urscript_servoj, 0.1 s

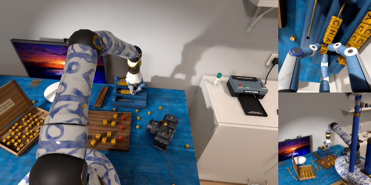R joints -6 61 -29 72 34 51 -20, 646 -107 73, 8 -1 -100, 98 -17 8, 18, tips 0 -18 146, 14 8 146, -15 8 146. Torso joints 589. Base. Camera -78 -167 731, 73 3 -68, 7 -100 3
servoj([-0.1035, 1.0629, -0.5095, 1.2614, 0.5905, 0.8816, -0.3520])
rq_move(222)
set_thumb([0.000, -0.018, 0.146])
set_index([0.014, 0.008, 0.146])
set_middle([-0.015, 0.008, 0.146])
set_torso([0.589])
set_base([0.000, 0.000, 0.0000])

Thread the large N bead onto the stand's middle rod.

rq_move(225)
set_thumb([0.000, -0.019, 0.146])
set_index([0.014, 0.008, 0.147])
set_middle([-0.014, 0.008, 0.146])
